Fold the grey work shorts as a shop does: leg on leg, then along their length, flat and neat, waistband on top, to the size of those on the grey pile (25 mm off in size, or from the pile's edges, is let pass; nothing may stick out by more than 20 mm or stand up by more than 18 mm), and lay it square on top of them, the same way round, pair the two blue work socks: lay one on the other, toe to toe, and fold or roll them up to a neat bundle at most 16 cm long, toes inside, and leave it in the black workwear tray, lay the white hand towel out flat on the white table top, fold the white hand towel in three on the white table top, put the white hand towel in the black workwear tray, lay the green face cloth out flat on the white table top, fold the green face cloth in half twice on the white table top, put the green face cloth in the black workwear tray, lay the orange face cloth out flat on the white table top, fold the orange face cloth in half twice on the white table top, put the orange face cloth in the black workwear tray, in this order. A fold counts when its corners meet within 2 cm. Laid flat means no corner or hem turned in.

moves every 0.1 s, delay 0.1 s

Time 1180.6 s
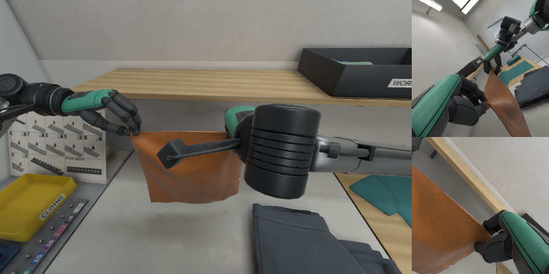C535 R512556325510590542495458591000t515543623i523555625m504555625r487549622l472551610e593540282 L453551332562578502422562497000t517455622i522443625m504447624r487450622l472447609e383569265 E508528

R495520499500500501500 L493519498500498500500
R498519508 L497519508499498500500
R501517514498500500500 L500517515500497501500
R502516516 L502516517500496502500
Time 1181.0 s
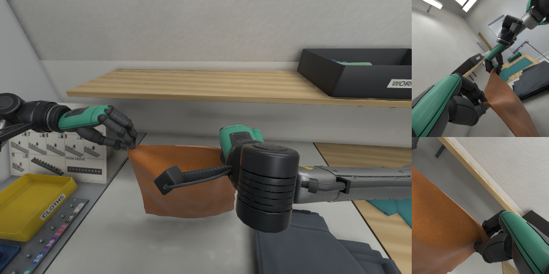C535 R510564325509590543495457590000t515543623i523555625m504555625r487549622l472551610e592544282 L450559332562579505422562494000t517455622i522443625m504447624r487450622l472447609e382573259 E508528

R502515516498499500500 L502515518500496501500
R502515516498500500500e503503498 L502516518500496501500
R503515516497500501500 L502517518500495502500
R502515516497500501500 L502517518500494502500
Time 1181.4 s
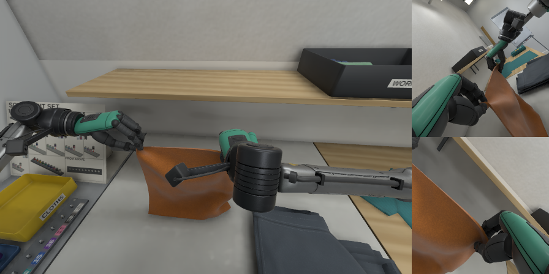C535 R511572332509591539495461592000t515543623i523555625m504555625r487549622l472551610e593547281 L451567340560580508421560490000t517455622i522443625m504447624r487450622l472447609e384574262 E508528

R502516515497500500500 L503517517500494502500
R502516515498499500500 L503518517500494502500e503502504
R502517516498499501500 L502518517500495502500e503502504
R502517516497500501500 L502517517500495501500
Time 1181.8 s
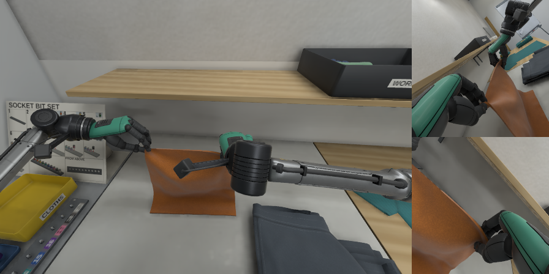C535 R512579338509593535494465594000t515543623i523555625m504554625r487549622l472551610e593549281 L452575348557582512420558482000t517455622i522443625m504447624r487450622l472447609e386575264 E508528

R502516516497500501500 L503518517500495501500
R502515514498500501500 L502516517500495502500
R502509509499500500500 L501510510
hold
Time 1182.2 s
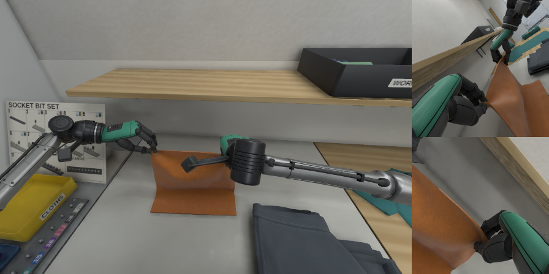C535 R512586345507595531495469595000t515543623i523555625m504554625r487549622l472551610e592552280 L453582355554583515421556476000t517455622i522443625m504447624r487450622l472447609e389577267 E508528

L500500499501499500500
hold
R500500499 L500499500
hold
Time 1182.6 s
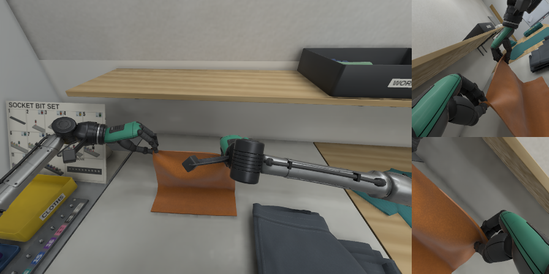C535 R513587346508595531495469595000t515543623i523555625m504554625r487549622l472551610e592552281 L453583356553583517421556476000t517455622i522443625m504447624r487450622l472447609e389578267 E508528

E500507
E500524
E500540
E500541
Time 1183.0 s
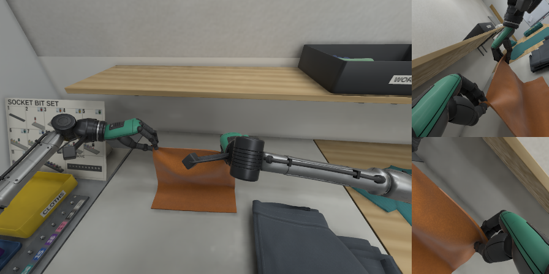C536 R513586346508595531495469595000t515543623i523555625m504554625r487549622l472551610e592552281 L453583357553583517421556476000t517455622i522443625m504447624r487450622l472447609e389577267 E508530

hold
hold
hold
hold
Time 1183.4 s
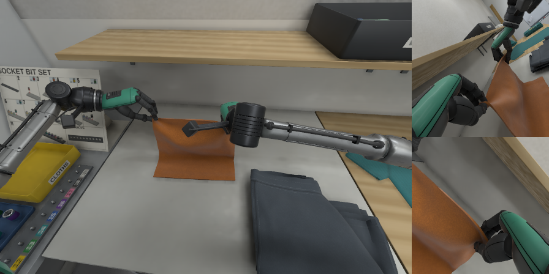C544 R513584348508595531495469595000t515543623i523555625m504554625r487549622l472551610e592549282 L453580358553583517421556476000t517455622i522443625m504447624r487450622l472447609e389575269 E508538

hold
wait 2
R501507508499500501500 L501508508499497501500
R502515515498500501500e497502502 L502516516499495502500
R502519518497500501500e496502502 L502520519499494502500
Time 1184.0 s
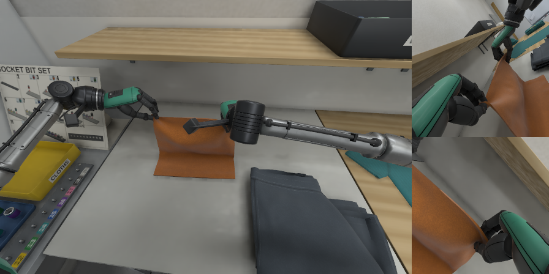C545 R513586350507595530495470595000t515543623i523555625m504554625r487549622l472551610e592550282 L453583361552584517421555473000t517455622i522443625m504447624r487450622l472447609e390575270 E508538

R502518519497500501500 L503520519499494502500
R502518518497499500500 L502518519500494502500
R502518517497499500500 L502519518500494502500
R502517517498500501500 L503519518500494502500
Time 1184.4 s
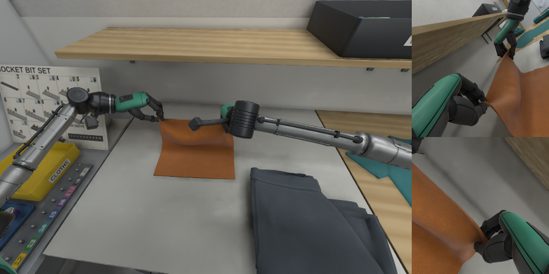C545 R514594358507597525495475597000t515543623i523555625m504554625r487549622l472551610e590551283 L454592369548585521422552466000t517455622i522443625m504447624r487450622l472447609e394577273 E508538

R502518518498500501500 L503519518499494503500
R503518518497500501500 L502518519499494503500
R503516518497500502500 L503517520499493502500
R503515518497499502500 L503517520499493502500
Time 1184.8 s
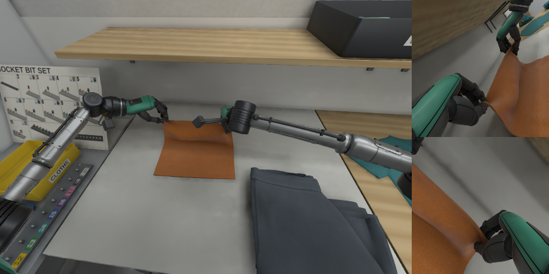C545 R515602366505598521495479598000t515543623i523555625m504554625r487549622l472551610e586554284 L455600377543587523423549458000t517454622i522443625m504447624r487450622l472447609e399578277 E508538

R502515518497499501500 L503517520499494502500
R502515518498500501500e489501505 L503517520500494502500
R503515518498500502500 L502517521500494502500
R503513519498500502500 L502516520499494503500
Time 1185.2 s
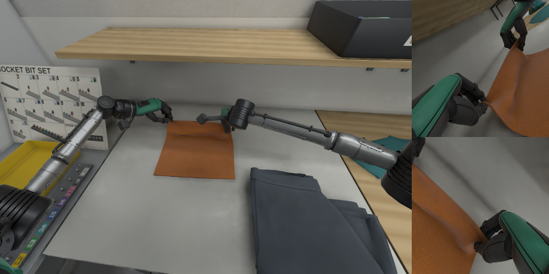C545 R516609373503599517495484599000t515543623i523555625m504554625r487549622l472551610e582556286 L456608386539589525426546451000t517454622i522443625m504447624r487450622l472447609e405579282 E508538

R502513518498500502500 L503515520499495503500
R503512518498500502500 L503515520499496502500
R503511517498499502500 L502514518499497502500
R501507511499500502500 L501508511500498501500
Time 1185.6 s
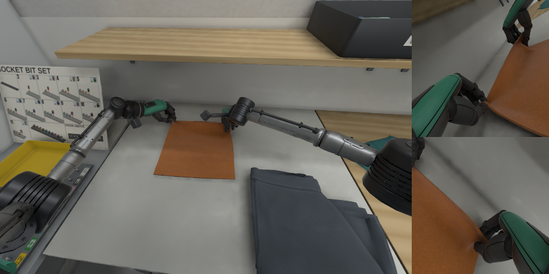C545 R517615381500599513495488599000t515543623i523555625m504554625r487549622l472551610e576557288 L458615395535590525428543445000t517454622i522443625m504447624r487450622l472447609e412578288 E508538

hold
hold
hold
hold
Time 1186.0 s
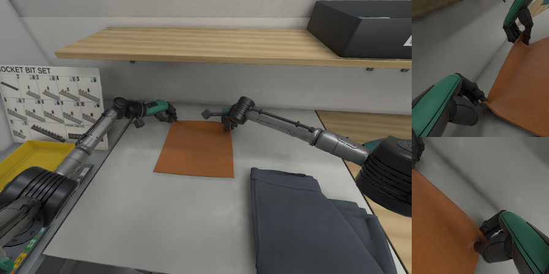C545 R517616383499599512495488599000t515543623i523555625m504554625r487549622l472551610e574558289 L458616397534590526429543444000t517454622i522443625m504447624r487450622l472447609e415577291 E508538

R501500500
hold
R501500500 L500500500
hold
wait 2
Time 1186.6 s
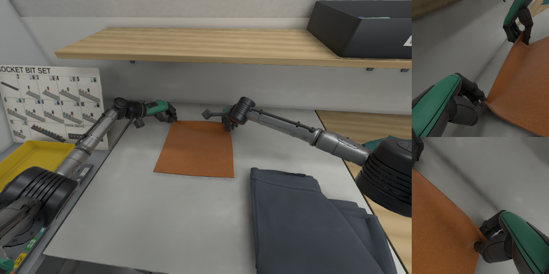C545 R517617383499599512495488599000t515543623i523555625m504554625r487549622l472551610e574558289 L458617397534591526429543444000t517454622i522443625m504447624r487450622l472447609e415577291 E508538

R500499501500499500500t503518492i497488495m500494497r500501500l500501500 L499500500t500486493i498513495r500499500
R500499502500499499500t501508497i498494498m500498499r500504500l500504500 L499500500500500501500t499495498i498507497m500500499r500496500l500496500
R501499503t500493501i498504500m500506501r500513501l499513501 L499499500t498510502i499498500m500493501r500489500l500490500
R501500504t501493502i499502500m501504501r500508500l500507500 L498498500t498511503m500495501r500492500l500494500
R501499505t501486502i499508500m501509501r500510500l499510500 L498498500t498518503i500493500m500490501r500489500l500493500
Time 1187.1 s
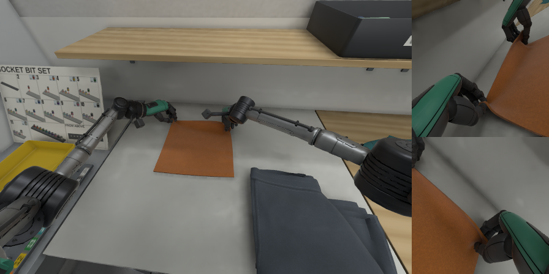C545 R517617384500599512494488599000t514542623i522556625m504556625r487554622l472556610e573558289 L457617397533591526428542444000t516456622i521441626m504444624r487445622l472443609e415577291 E508538

R500498505t500493501i500503500m500502500r500502499l501502499 L498498500t499509501i500497500m500497500r500497500
R500497506t500492500i500507500m500506500r500507500l501507499 L497497500t500508500i500493500m500493500r500493500l500491500
R500497507t500499500i500501500m500501500r500502500l501502500 L496496501500499500500t500501500i500499500m500499500r500499500l500496500
R501495509t500494500i500506500m500506500r500507500l500507500 L495494502498498502500t500506500i500494500m500493500r500493500l500492500
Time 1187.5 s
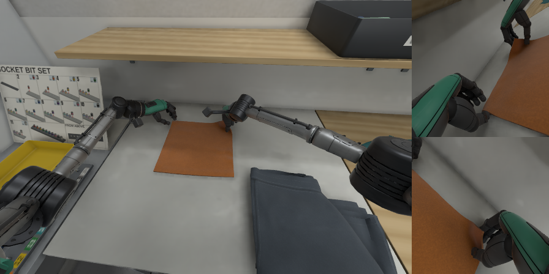C545 R517616387500599512494488599016t515531625i521562625m504562626r487562622l472564609e571557290 L456616397533591526428542444019t515471624i521437625m504437625r487437622l472436609e415577291 E508538

R501493510t500492500i500508500m500509500r500509500l500509500 L495492502496496505500i500495500
R501492508r500508500 L498490502496494505500
R501492504499500500500 L500491501496492505500e490493500
R500492503 L501491501495492505500e491492501
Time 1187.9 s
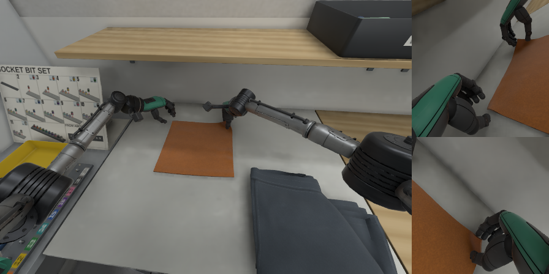C545 R518614390500599512494488599033t515523625i521570625m504571626r487572622l473573609e568556291 L454613398527593524430536438030t515476624i521430625m504430625r487430622l472428609e413575291 E508538

R500492503499500500500m500499500 L501491501495492505500
R501493503499501500500m500499500r500499500 L504494501495490505500
R501494502499501500500t500501500i500499500l500499500 L506494502494487504500
R501496502499501500500 L507495501494486503500
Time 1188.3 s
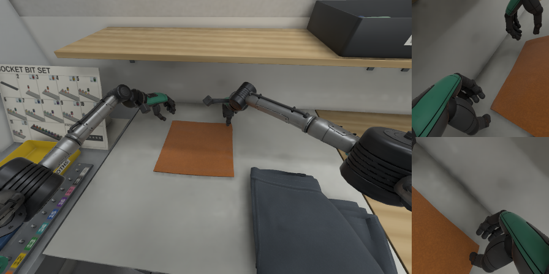C545 R518610392500599510495490599035t515522624i521572625m504572626r487573622l473575609e567554292 L455609399517597519437525427031t514476624i521430625m504430625r487430622l472428609e410572292 E508538

R501496502499501500500i501500500m500499500r500499500l500498500 L508496501494486504500
R501495501499501500500t500501500i500499500 L508496501494487504500
R501495501499501500500i500499500r500499500 L508496502495487504500
R501496502499501500500t500505499i500497499m500499499 L507495502495486504500
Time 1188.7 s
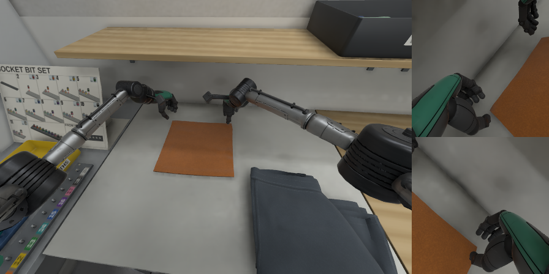C545 R518608392500600508496492600034t515523624i521571625m504571626r487571622l473573609e566553292 L457608399508599512452515413031t514476624i521430625m504430625r487430622l472428609e411570294 E508538

R500496502499501500500t500501500i500499500m500499500 L507496501495487503500
L505497501497492502500
hold
hold
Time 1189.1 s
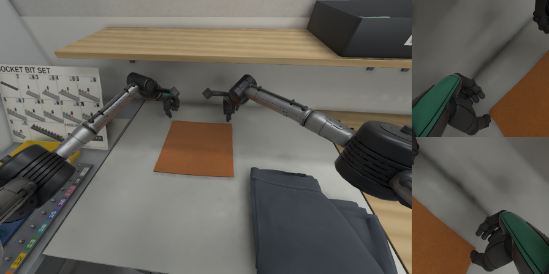C545 R518607393500600507497493600030t515525624i521570625m504570625r487571622l473573609e564552293 L460607400502600507468507406031t515476624i521430625m504430625r487430622l472428609e415568297 E508538

L500500499500500500500
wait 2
L500499500
hold
R500499500
R500498499 L500499500
hold
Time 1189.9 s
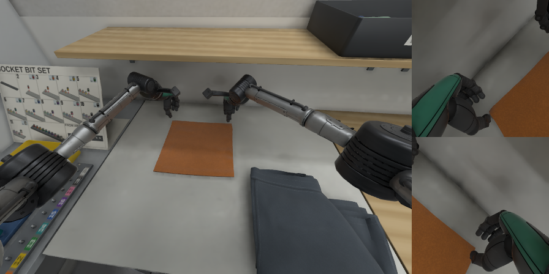C545 R519607393500600507497493600031t515524624i521570625m504570625r487571622l473573609e565552293 L460607399502600507468507406031t515476624i521430625m504430625r487430622l472428609e415568297 E508538

hold
R500500500 L500499499
hold
hold
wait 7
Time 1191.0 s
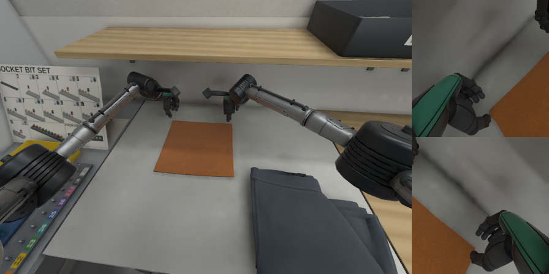C545 R519607393500600507497493600031t515524624i521570625m504570625r487571622l473573609e565552293 L460606399502600507468507406031t515476624i521430625m504430625r487430622l472428609e415568297 E508538

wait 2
R499504500499501500500 L501504500499498500500
R499508501498502500500 L502508501498497500500
R499510501498502500500 L503511501498497500500
R499510501498501500500 L503510501499496501500
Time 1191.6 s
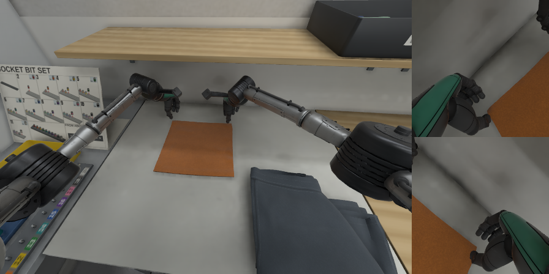C545 R518609393500600505499495600031t515524624i521570625m504570625r487571622l473573609e563553293 L461609400502600505471505405031t515476624i521430625m504430625r487430622l472428609e417569297 E508538

R500510501498501500500 L503510501499496501500
R499509501499502500500 L503510501498497501500
R500510501499502500500 L502510500498497500500
R499510501498502500500 L503510500499496500500
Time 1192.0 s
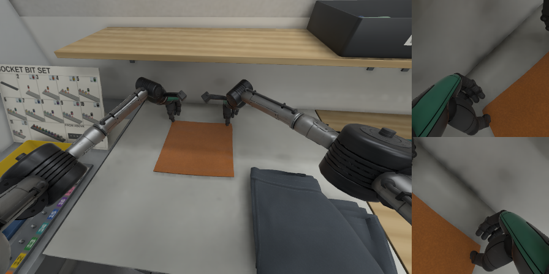C545 R518614394500600503501497600031t515524624i521570625m504570625r487571622l473573609e559554293 L462614400500600502476502403031t515476624i521430625m504430625r487430622l472428609e420569298 E508538

R500510502 L502511501499496501500
R499509502498501499500 L502509501498497501500
R500505501 L502505500499498500500
hold
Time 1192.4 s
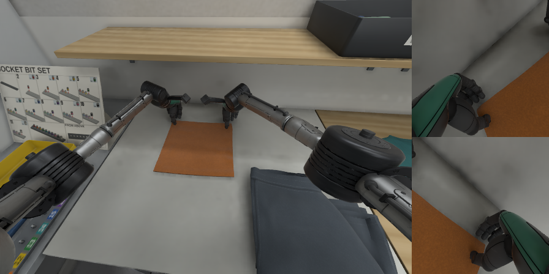C545 R518618394500600499503501600031t515524624i521570625m504570625r487571622l473573609e552555293 L463618400500600500481500402031t515476624i521430625m504430625r487430622l472428609e423570299 E508538

hold
hold
R500500500 L500500500
R500501500 L500501500
R500503500 L500502500
